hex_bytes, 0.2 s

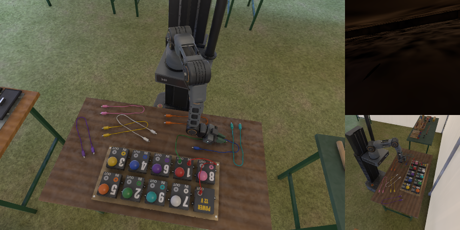R 310 1033 499, 90 40 -18, 20 0 98, 13. Base. Camera 1058, 3 84 53, 100 -3 0

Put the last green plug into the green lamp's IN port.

7AE7FD7E0800800800FFF800800800
